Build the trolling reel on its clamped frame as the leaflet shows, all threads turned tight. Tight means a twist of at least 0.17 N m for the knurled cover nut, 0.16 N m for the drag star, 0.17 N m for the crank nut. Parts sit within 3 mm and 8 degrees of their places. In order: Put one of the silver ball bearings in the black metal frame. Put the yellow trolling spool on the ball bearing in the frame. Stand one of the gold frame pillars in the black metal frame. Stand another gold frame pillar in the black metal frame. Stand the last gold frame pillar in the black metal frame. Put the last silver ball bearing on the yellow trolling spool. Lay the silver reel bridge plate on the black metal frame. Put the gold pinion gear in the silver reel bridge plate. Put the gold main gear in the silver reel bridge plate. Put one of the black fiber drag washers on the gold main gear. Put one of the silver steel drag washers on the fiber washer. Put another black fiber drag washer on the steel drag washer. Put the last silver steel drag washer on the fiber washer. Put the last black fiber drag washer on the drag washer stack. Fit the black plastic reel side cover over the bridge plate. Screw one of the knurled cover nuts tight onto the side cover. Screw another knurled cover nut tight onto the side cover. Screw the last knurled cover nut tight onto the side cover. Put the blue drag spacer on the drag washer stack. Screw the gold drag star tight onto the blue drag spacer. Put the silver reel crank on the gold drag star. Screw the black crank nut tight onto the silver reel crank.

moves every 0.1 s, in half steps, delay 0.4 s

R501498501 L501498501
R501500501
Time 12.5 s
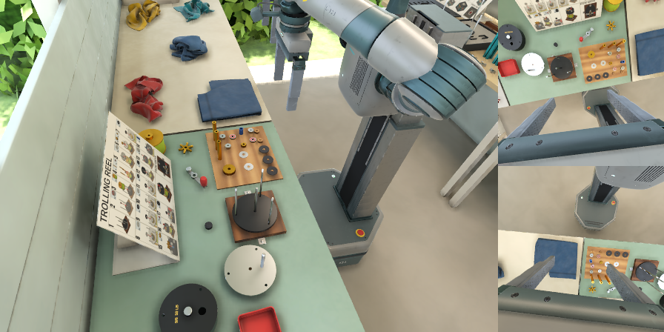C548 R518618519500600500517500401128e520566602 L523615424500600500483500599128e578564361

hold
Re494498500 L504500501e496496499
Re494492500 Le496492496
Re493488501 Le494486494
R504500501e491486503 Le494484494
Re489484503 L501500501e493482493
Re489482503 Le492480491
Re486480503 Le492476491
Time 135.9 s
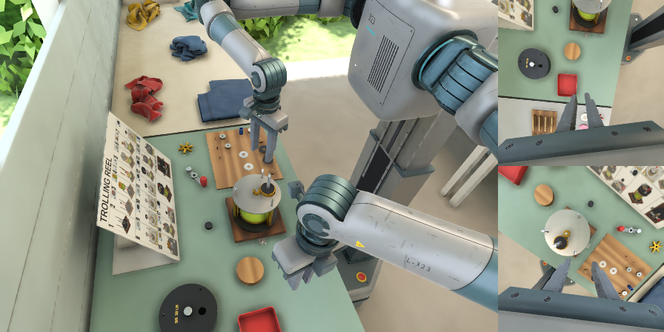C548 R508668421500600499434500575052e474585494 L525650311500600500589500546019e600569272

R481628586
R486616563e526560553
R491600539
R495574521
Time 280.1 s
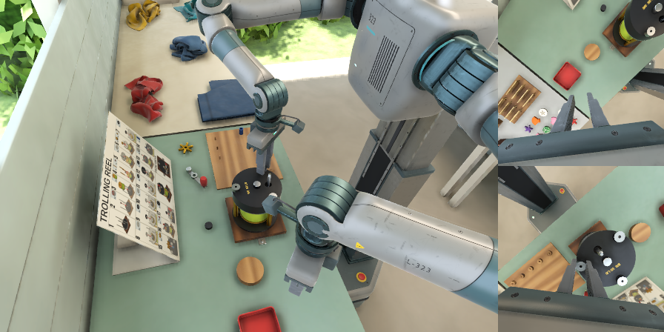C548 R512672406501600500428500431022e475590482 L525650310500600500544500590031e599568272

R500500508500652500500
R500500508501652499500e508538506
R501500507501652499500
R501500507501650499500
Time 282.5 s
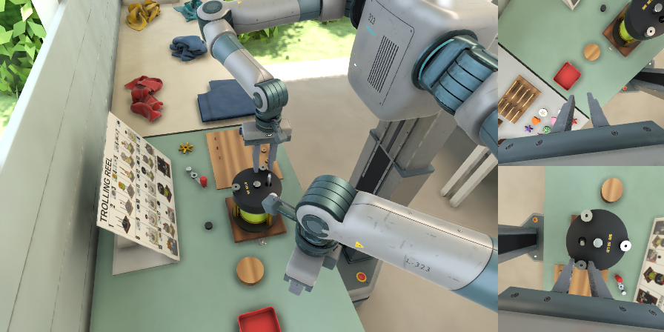C548 R512672406500600500408500462033e475591482 L525650310500600500544500590031e599568272

R501498501500348500500
R501498501500350500500
R501498501500350500500
R503498503500350500500e502468484
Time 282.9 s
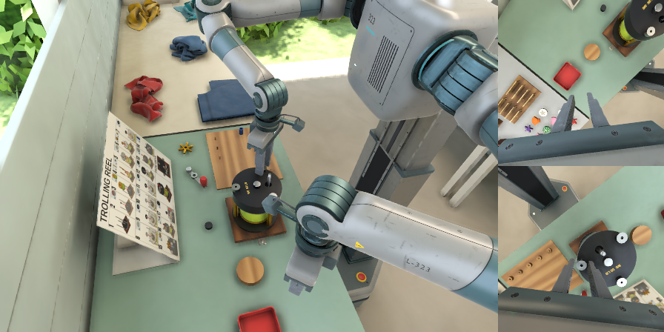C548 R512672407500600500469500405033e475585480 L525650310500600500544500590031e599568272

R501498504500348500500
R501498504500348500500
R500498503500348500500
R501498501500350500500
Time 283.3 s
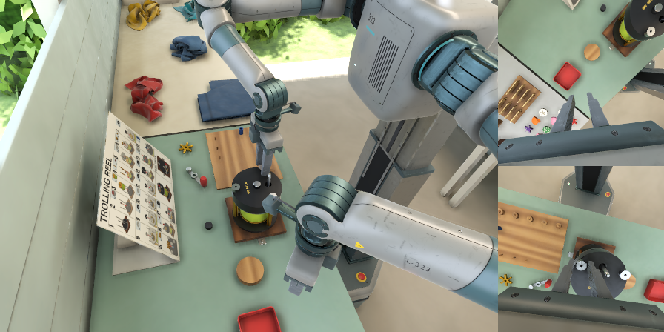C548 R512672406500600500551500414033e474581479 L525650310500600500544500590031e599568272

R503498503500408500500
R503498503500500500500
R503498503500582500484e500508500
R501500501500628500500
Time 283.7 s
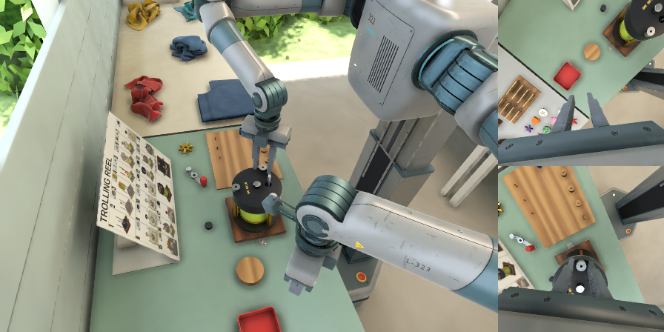C548 R512672407500600500598500482033e475576477 L525650310500600500544500590031e599568272

R500498503500644500500
R500498503500650500500
R500498503501652501500
R500500503500652500500
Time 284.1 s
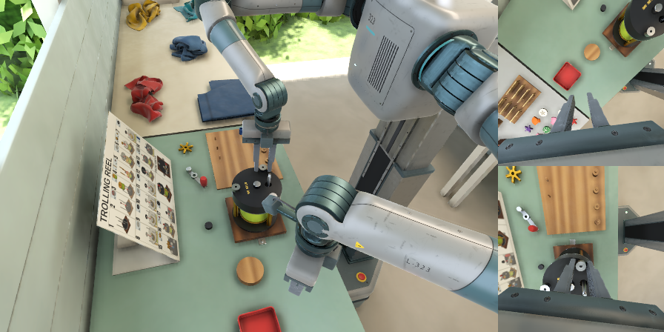C548 R512672407500600500599500483024e475576477 L525650310500600500544500590031e599569272

R499500504500652500500
R499500504500652500500
R499498504500652500500
R500498506501652501500
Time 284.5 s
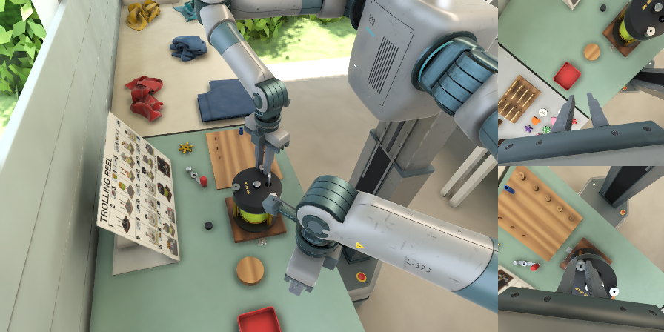C548 R512672406500600500553500415023e474581479 L525650310500600500544500590031e600569272

R500500506501652501500e503530506
R500500506500652500500
R500500506500652500500
R500500506500652500500
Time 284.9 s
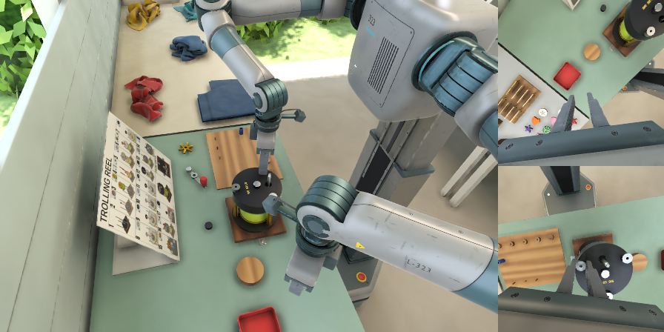C548 R512672406500600500471500404023e475587481 L525650310500600500544500590031e600569272

R500498506500650500500e506536506
R501498507500650500500
R501498507500652500500
R501500507501652499500
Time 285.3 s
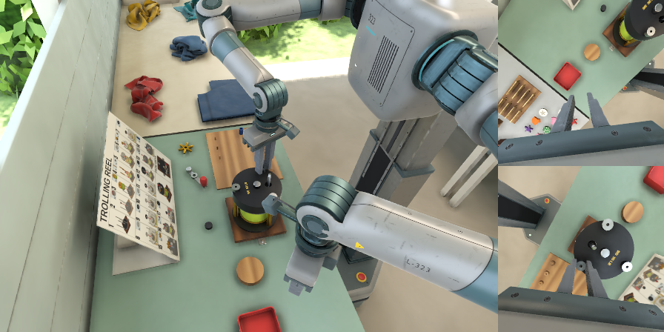C548 R512672406500600500409500459023e475592482 L525650310500600500544500590031e599568272

R501500507501652499500e508540506
R501500507501652499500
R503500506500652500500
R503500506500652500500
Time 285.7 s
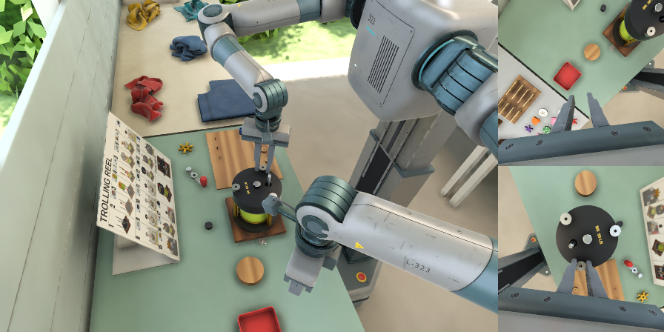C548 R512672406500600499409500542023e476599483 L525650310500600500544500590031e599568272

R503500506500650500500e513542502
R503498506500630500500
R503498506500584500500
R503498506500542500500
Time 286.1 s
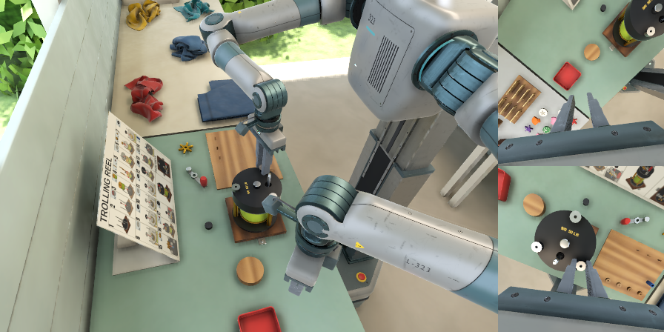C548 R512672406500600500472500596023e478605484 L525650310500600500544500590031e599568272

hold
hold
hold
R503498503
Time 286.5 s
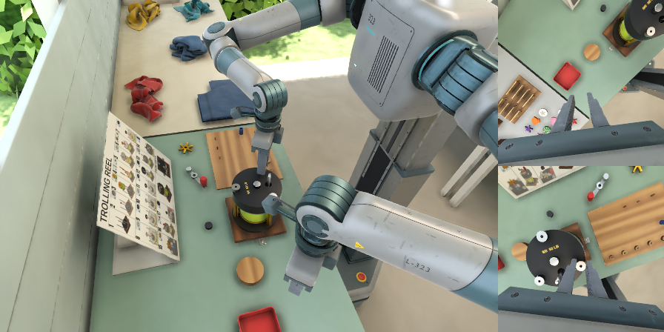C548 R512672406500600500536500593023e479610485 L525650310500600500544500590031e599568272

hold
hold
hold
R501498501500500500500
hold
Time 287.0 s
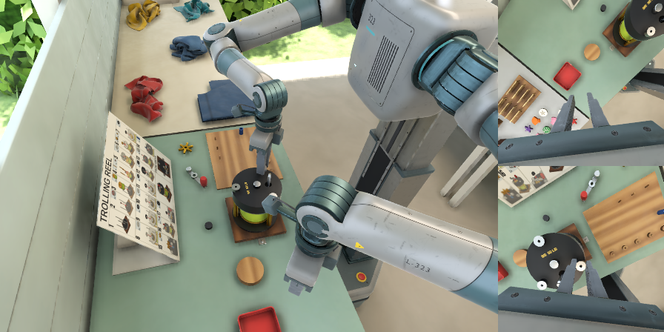C548 R512672406500600500540500592023e479610485 L525650310500600500544500590031e599568272

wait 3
R503498503500452500510e489468500
R503498506500406500500
R503498506500366500500
R504500504501352499500
R503498503500346500500
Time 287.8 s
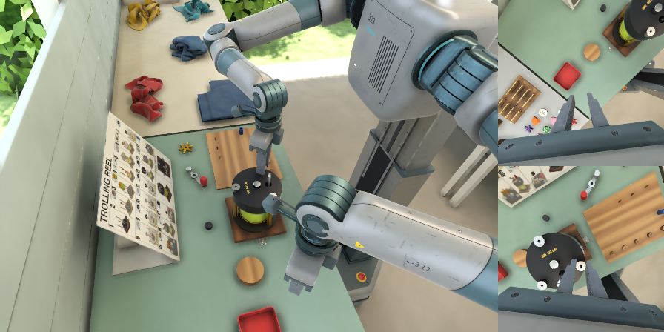C548 R512672406500600500535500593033e479609485 L525650311500600500544500590031e599568272

R501498501500344500500e489454494
R501498501499346499500
R501498501500348500500
R503498503500350500500
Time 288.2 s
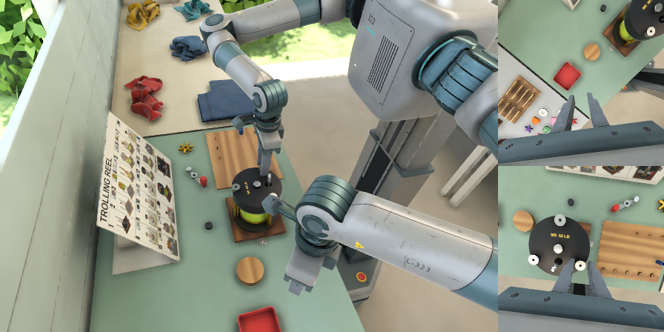C548 R512673406500600500459500591033e477601484 L525650310500600500544500590031e599568272

R501498504500350500500
R501498504500350500500e494458491
R500498503500350500500
R501498501500350500500
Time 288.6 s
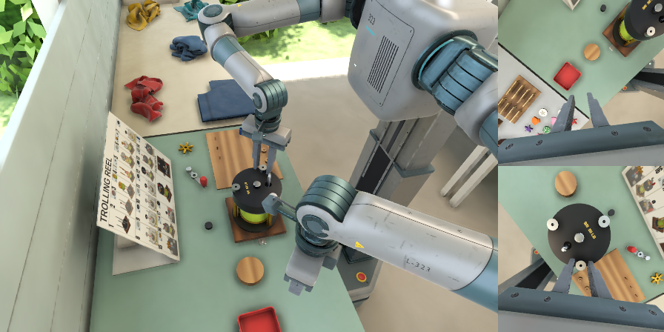C548 R512673406500600500404500528033e476595482 L525650310500600500544500590031e599568272

R501498501501352499500
R501498501500352500500
R503498503500352500500
R501498504499350499500
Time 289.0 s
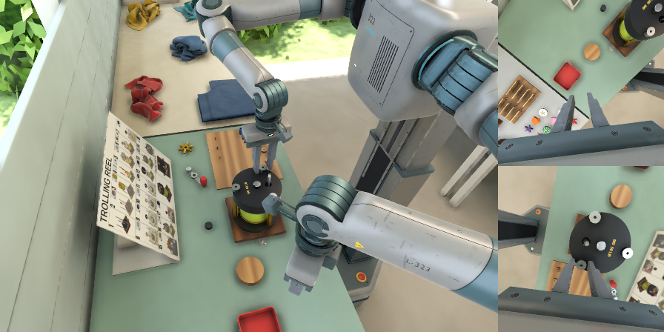C548 R512673406500600500415500447033e475588481 L525650310500600500544500590031e599568272

R503498503500350500500e499466490
R501498504500350500500
R501498501500350500500
R501498501500350500500
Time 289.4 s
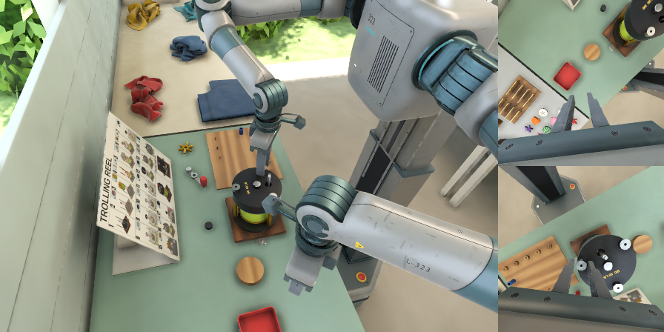C548 R512672406500600500483500402033e475584480 L525650310500600500544500590031e599568272

R501498501500350500500
R501498501500352500500
R501498504500352500500e502474490
R501498504500366500500
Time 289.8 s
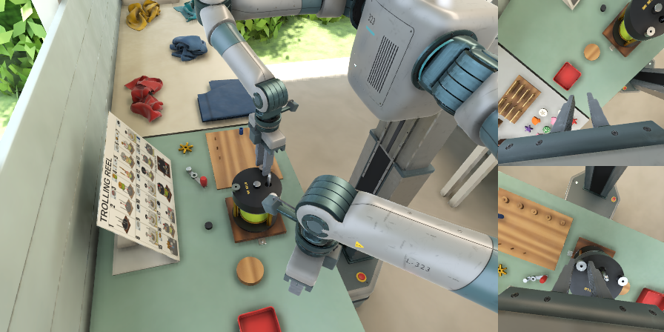C548 R512673406500600500562500422033e474579478 L525650310500600500544500590031e599568272

R501498501500444500500
R503500503500534500485
R503500503500606500500
R501498504500638500500e500522506
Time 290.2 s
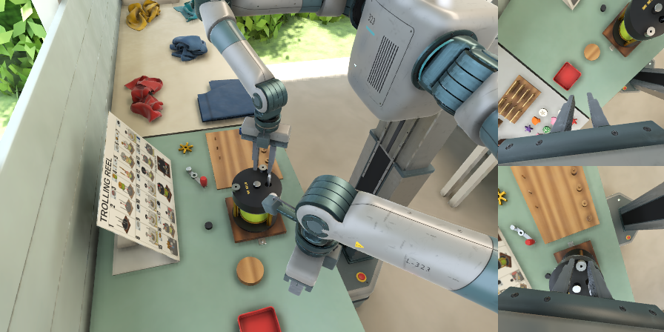C548 R512672406500600500600500493033e475574477 L525650310500600500544500590031e599568272

R501500504500648500500
R500500503500650500500
R500500503500652500500
R500500503500652500500
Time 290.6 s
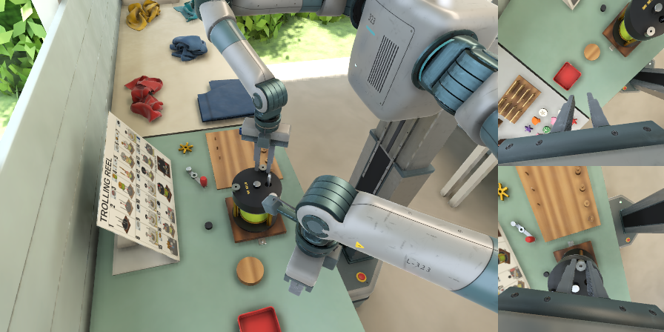C548 R512672406500600500591500459024e475577477 L525650310500600500544500590031e599568272

R500500503500652500500e500528508
R499500504500652500500
R500500506500652500500
R500500506500652500500
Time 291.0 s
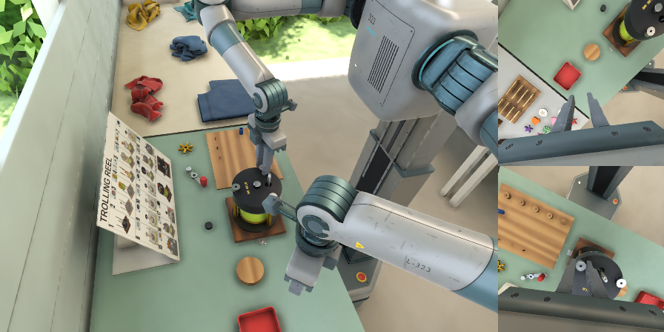C548 R512673406500600500530500404024e474581479 L525650310500600500544500590031e599568272

R500500506500652500500
R500500506501652499500e504532504
R500500506501652499500
R500500506501652499500
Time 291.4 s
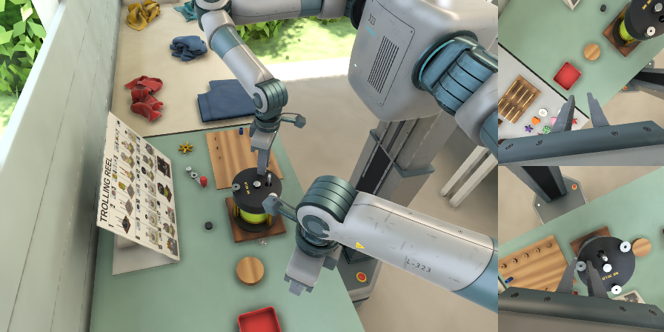C548 R512673406500600500447500415024e475586481 L525650310500600500544500590031e599568272

R500498506503652500500
R501498507501650501500
R501498507501650501500
R503500506500652500500e507536504
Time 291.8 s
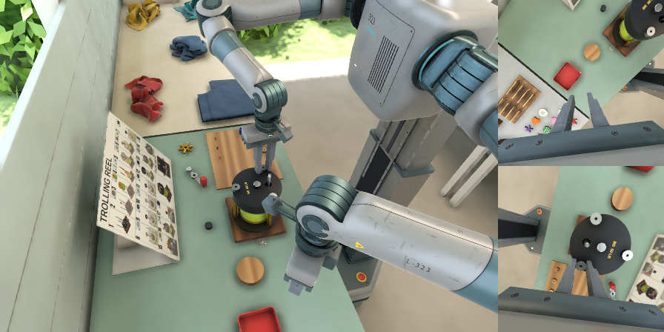C548 R512673406500600499401500484024e475591482 L525650310500600500544500590031e599568272

R503500506500652500500
R503500506500652500500
R503500506501652499500
R503500506501652499500
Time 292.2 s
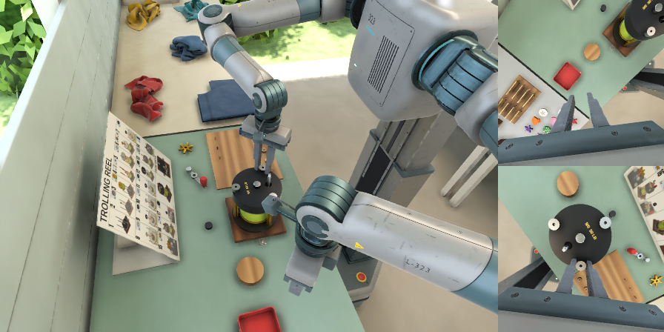C548 R512673406500600500423500564024e476598483 L525650310500600500544500590031e599568272

R503500506501646499500
R503498506500574500500e506518500
R501498504500482500510
R501498504500404500509
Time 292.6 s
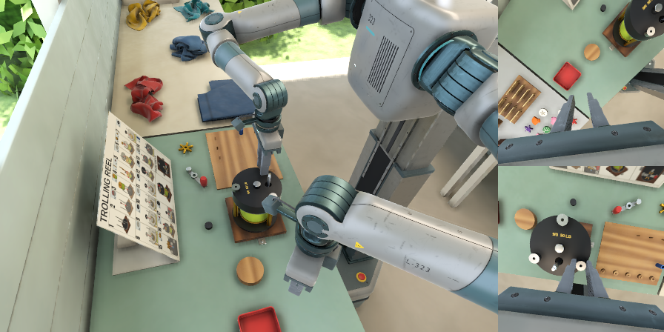C548 R512673406500600500498500600024e478605484 L525650310500600500544500590031e599568272

R501498504500366500500
R501498501500354500500
R501498501500350500500e490456490
R501498501500348500500
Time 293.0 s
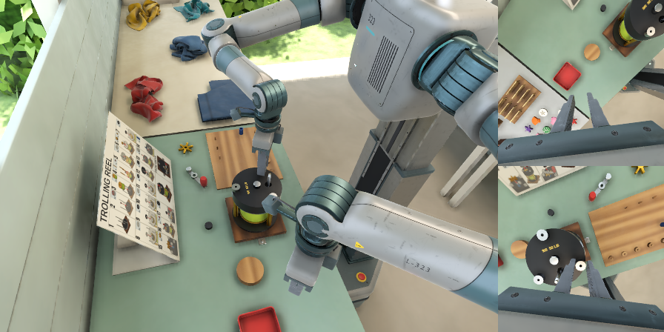C548 R512673407500600500511500599033e478605485 L525650311500600500544500590031e599568272

R503498503500348500500
R503498503500348500500
R503498503499350499500e494460491
R503498503499350499500
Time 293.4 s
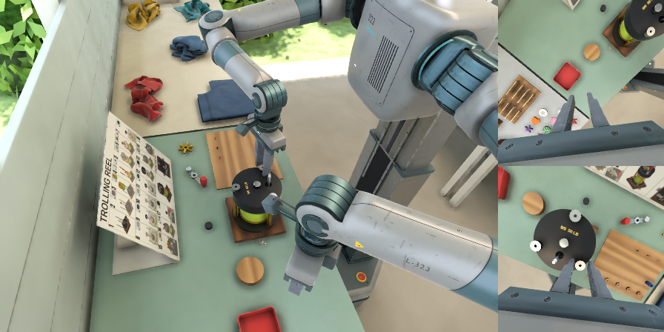C548 R512673407500600500434500575033e476599483 L525650310500600500544500590031e599568272

R500498503500350500500
R503498503500348500500
R501498501500348500500
R503498503500348500500
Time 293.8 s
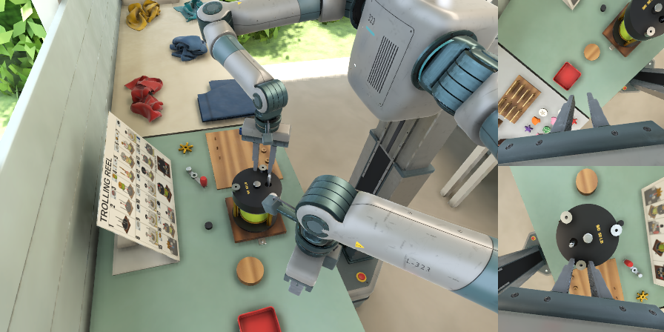C548 R512673406500600500400500499033e475592482 L525650310500600500544500590031e599568272

R501498501499348499500e497462491
R503498503500348500500
R500498503500350500500
R503498503500350500500
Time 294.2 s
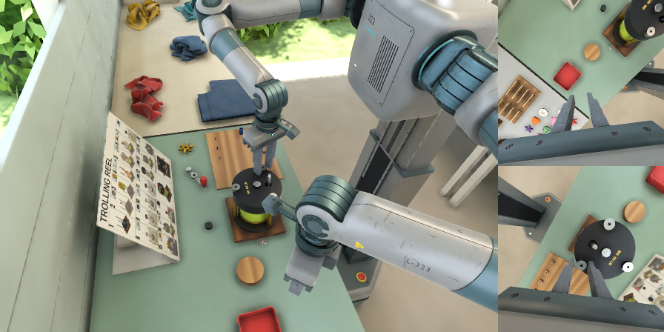C548 R512673406500600500435500424033e475587480 L525650310500600500544500590031e599568272

R501498501500350500500
R501498501500348500500
R500500503500348500500
R500498503500348500500e500472492
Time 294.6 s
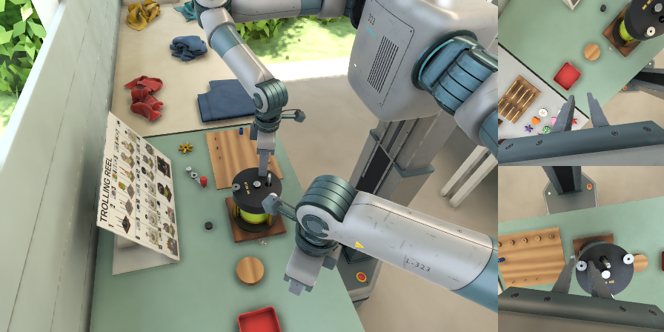C548 R512673406500600500514500401033e474581479 L525650310500600500544500590031e599568272

R503498503500348500500
R503498503500350500500
R503498503500378500500
R501498504500424500500
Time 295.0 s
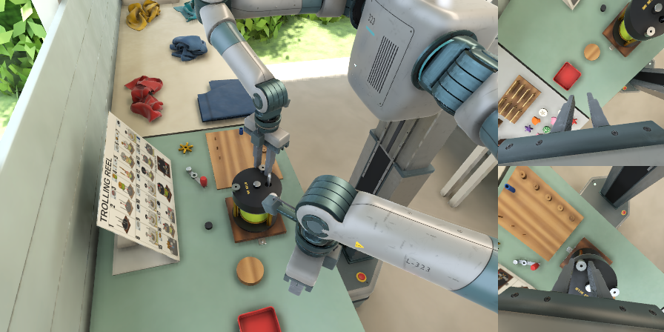C548 R512673406500600500589500455033e475577478 L525650310500600500544500590031e599568272

hold
R501498501
hold
hold
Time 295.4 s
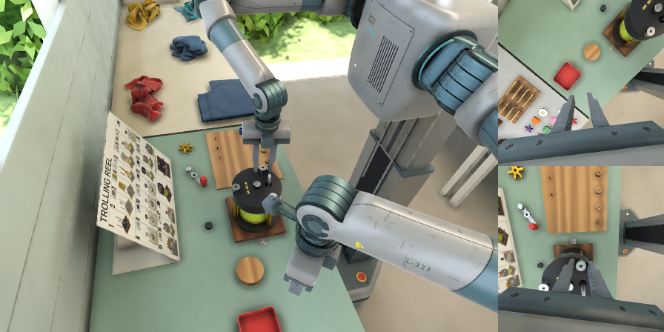C548 R512673407500600500599500514033e475574476 L525650310500600500544500590031e599568272

R501498501500548500485
R501498501500596500500e499512504
R503500503500632500500
R501500501500644500500
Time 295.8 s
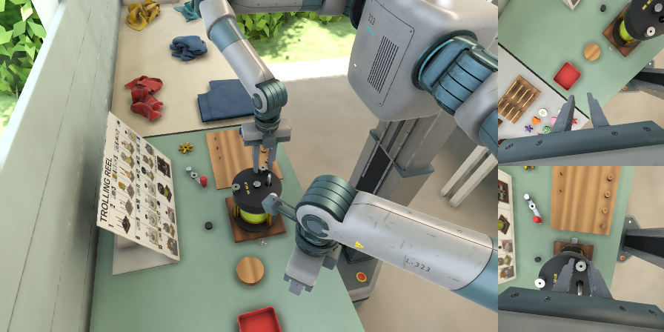C548 R512673406500600500598500519033e475574476 L525650310500600500544500590031e599568272

R500500503500650500500
R500500503500652500500
R500500503500652500500e500528508
R500500503500652500500
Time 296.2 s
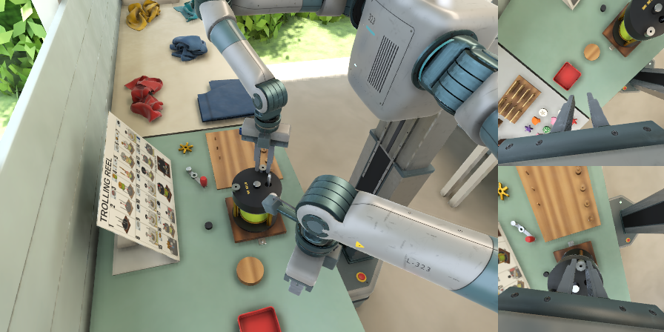C548 R512673406500600500591500459023e475576477 L525650310500600500544500590031e599568272

R500500503500652500500
R500500503500652500500
R500500503500652500500
R500500506500650500500e501530510
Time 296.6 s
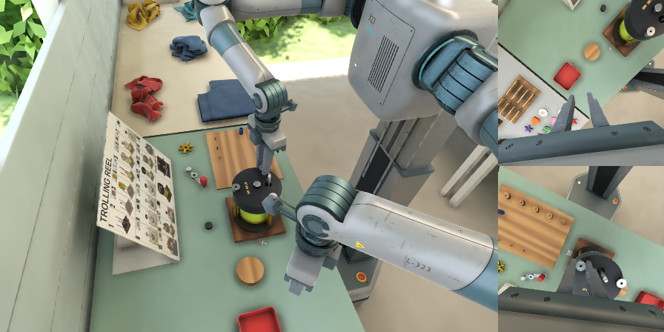C548 R512673406500600500530500404023e474581479 L525650310500600500544500590031e599568272

R500500506500650500500
R500500506500652500500
R500500506500652500500
R500500506500652500500e504534507
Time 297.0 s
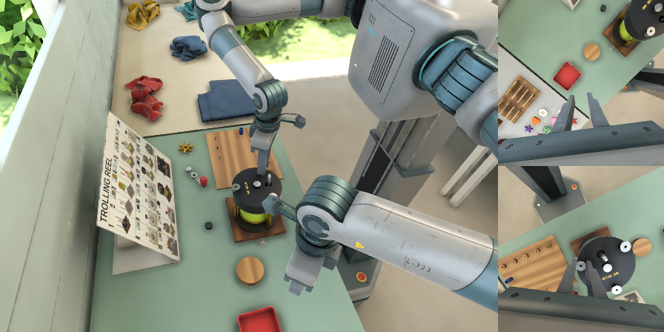C548 R512673406500600500447500415023e475586480 L525650310500600500544500590031e599568272

R500500506501652499500
R500500506501652499500
R503500506501652499500
R503500506500652500500
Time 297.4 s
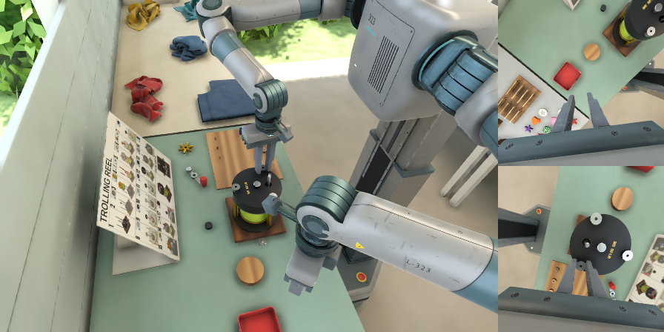C548 R512673406500600499401500484023e475592482 L525650310500600500544500590031e599568272

R503500506500652500500e508540506
R503500506500650500500
R503500506500650500500
R503500506500650500500
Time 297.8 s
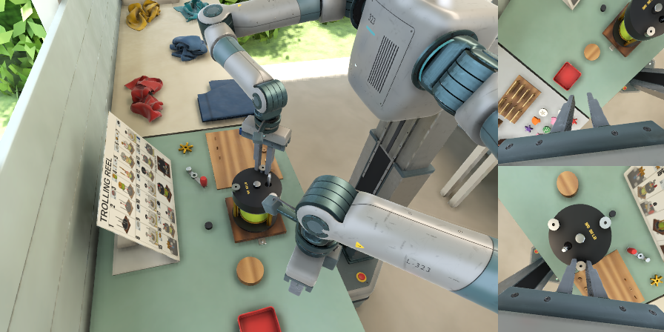C548 R512673406500600500423500564023e476598483 L525650310500600500544500590031e599568272

R503500506500646500500e511540503
R503500506500576500500
R503500503500482500510
R503500503500404500500
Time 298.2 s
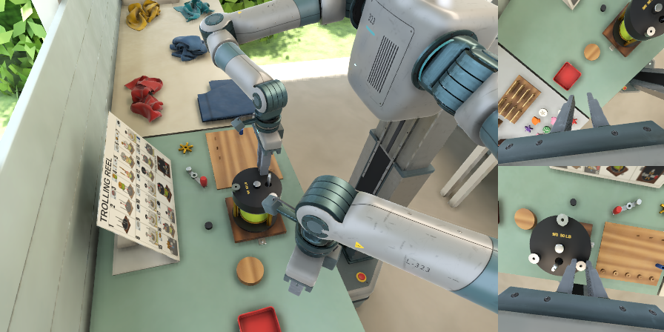C548 R512673406500600500507500600023e478605484 L525650310500600500544500590031e599568272

R503498503500366500500
R501496501500354500500
R501498501500350500500
R501498501500348500500
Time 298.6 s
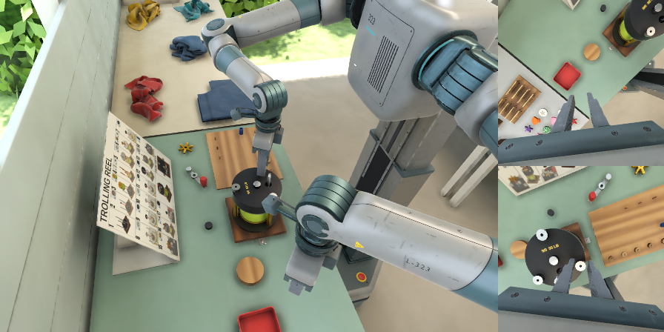C548 R512673407500600500510500599033e478605484 L525650311500600500544500590031e599568272

R503498503500348500500e492456491
R503498503500348500500
R503498503500348500500
R503498503500348500500
